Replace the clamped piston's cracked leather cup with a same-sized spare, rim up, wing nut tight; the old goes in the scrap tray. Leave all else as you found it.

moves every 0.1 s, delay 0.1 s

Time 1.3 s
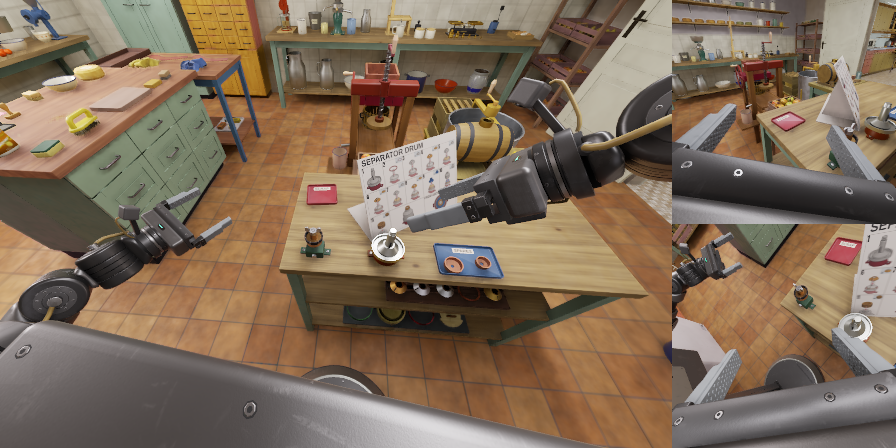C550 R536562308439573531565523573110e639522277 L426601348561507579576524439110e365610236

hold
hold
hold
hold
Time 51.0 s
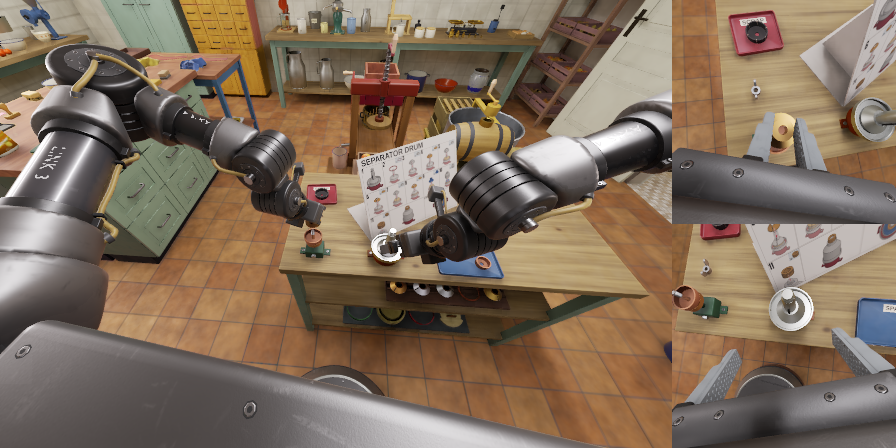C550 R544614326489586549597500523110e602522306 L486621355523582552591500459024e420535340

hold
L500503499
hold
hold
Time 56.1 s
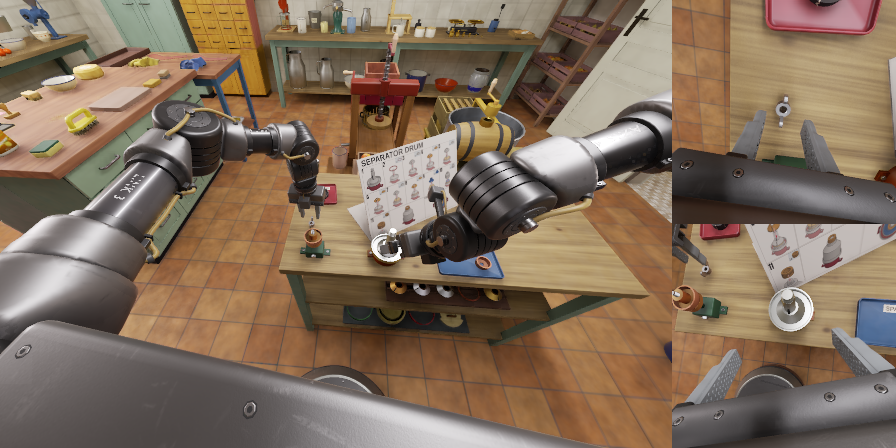C550 R544614326489586549597500523110e602522306 L479651381501600502599499486043e437555343

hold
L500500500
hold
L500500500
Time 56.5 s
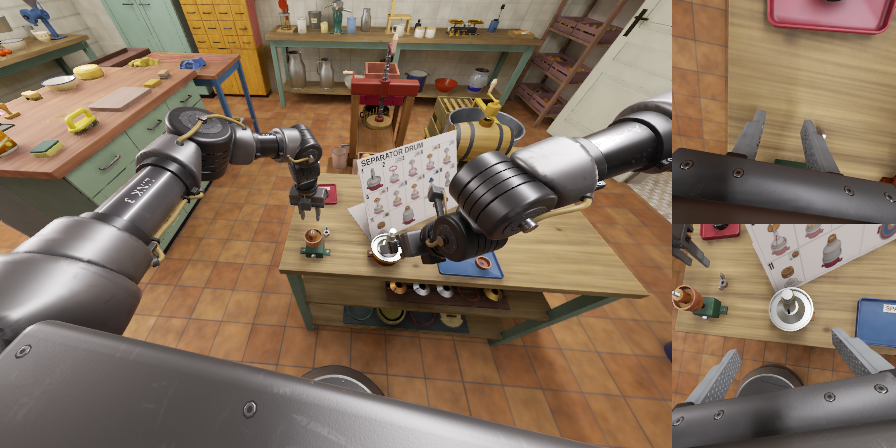C550 R544614326489586549597500523110e602522306 L479653381500600500599500487043e440557343

L501499500500500500507
L504499497500502500500
L509500493500504500500
L517500486500508500500
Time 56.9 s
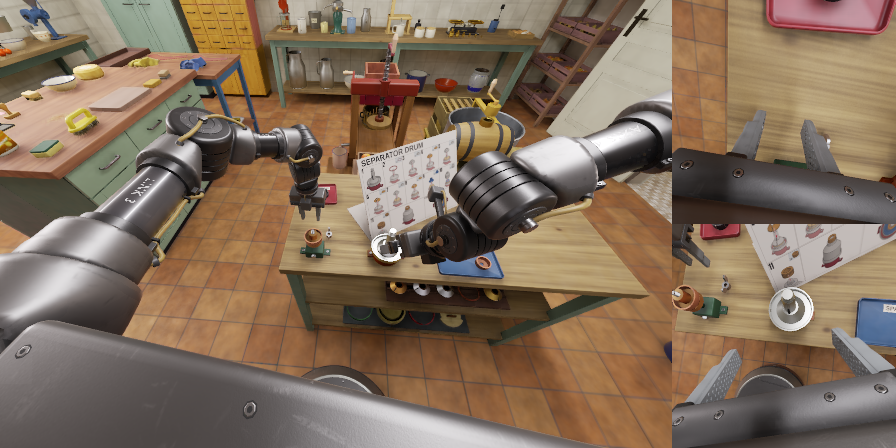C550 R544614326489586549597500523110e602522306 L480653381500600500599500487050e440557343

L524500481500511500500
L529499478500513500500
L529499478500513500500
L524499482500511500500
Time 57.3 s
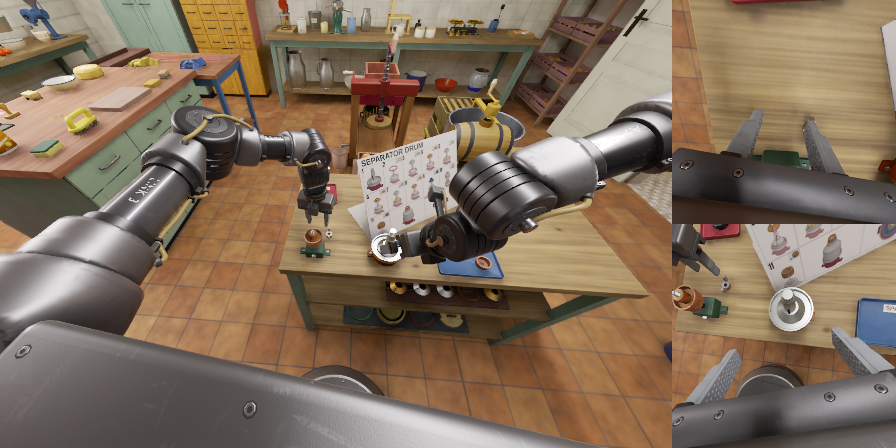C550 R544614326489586549597500523110e602522306 L488653375500600500597500474050e443556343

L517500487500507500500
L509500493500504500500
hold
hold
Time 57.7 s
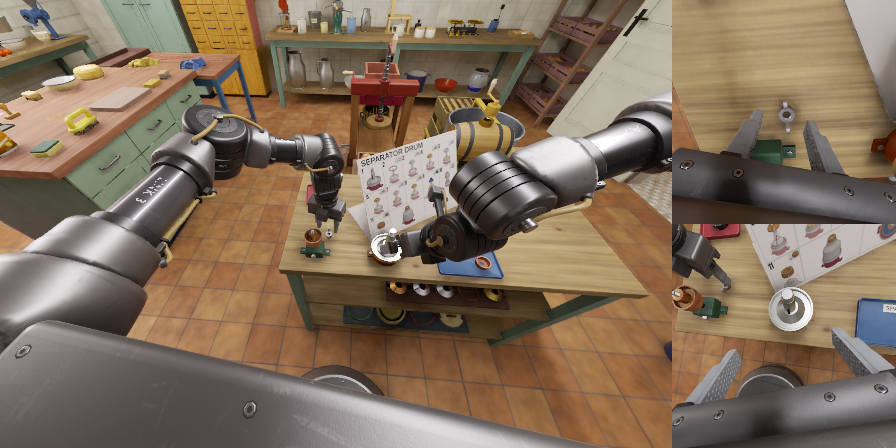C550 R544614326489586549597500523110e602522306 L495653369500600500593500464050e447556342

hold
L500504500
L500509499500499499500
L501515499
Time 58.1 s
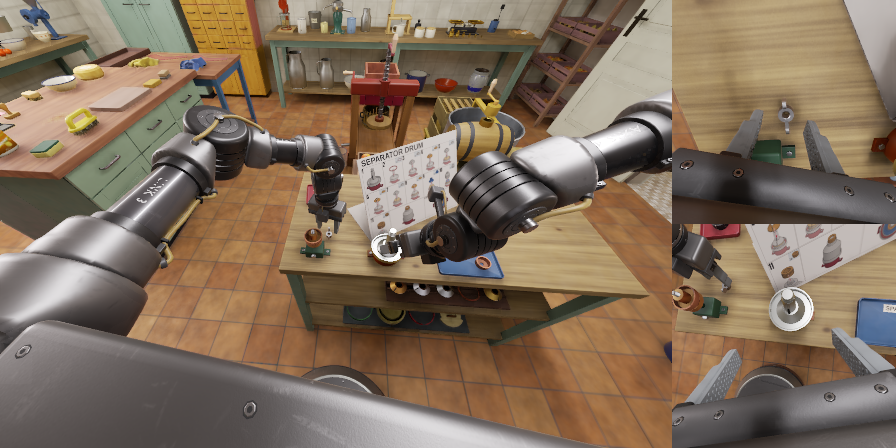C550 R544614326489586549597500523110e602522306 L495654369500600500593500463050e448556342

L501517499500499500500
L501516500500499500500
L501512500500499500500
L500507500
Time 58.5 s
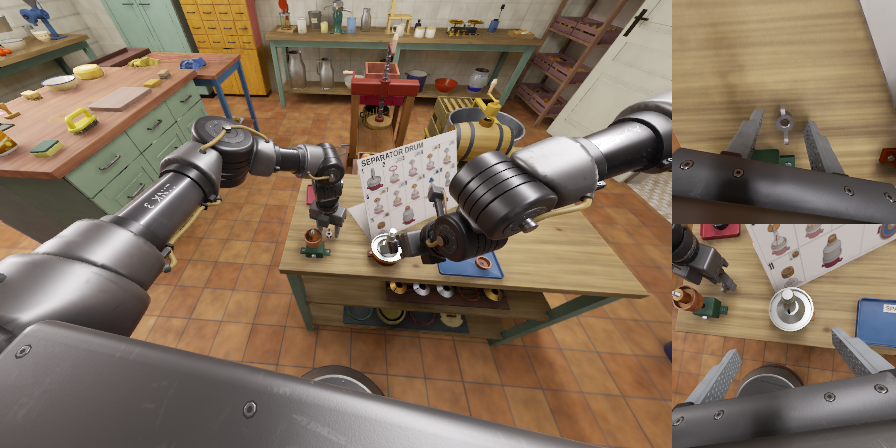C550 R544614326489586549597500523110e602522306 L496660369500600500594500465050e449560342

hold
hold
L500500500500500500460
L500500500500500500460
L500500500500500500460
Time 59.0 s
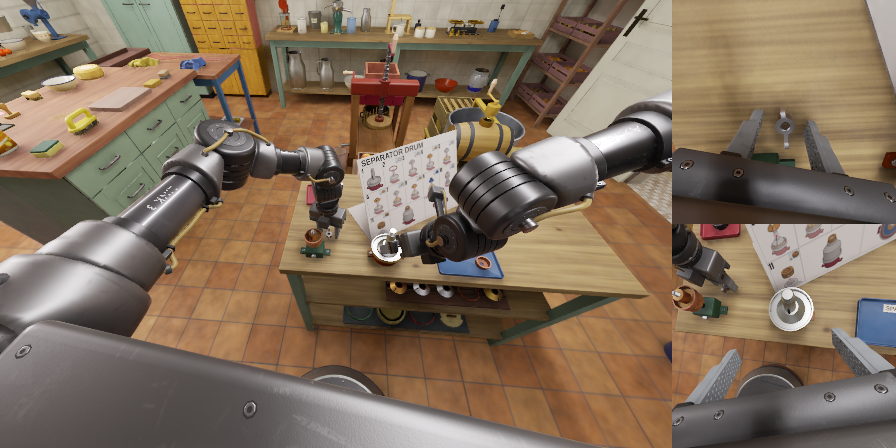C550 R544614326489586549597500523110e602522306 L496661369500600500594500465050e449562342

L500500500500500500460
L500500500500500500467
hold
L500499499e501494500
